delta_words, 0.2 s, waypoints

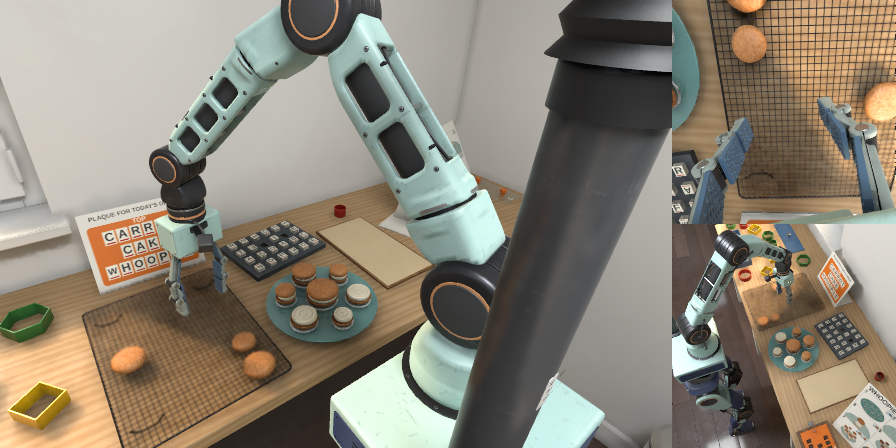R -254 527 613, -1 100 1, -62 0 -78, 77. Base. Camera 647, 2 50 86, 100 -3 0

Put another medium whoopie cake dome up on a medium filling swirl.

R left 43 down 8 near 30 ccw 2 open 2 B500500500
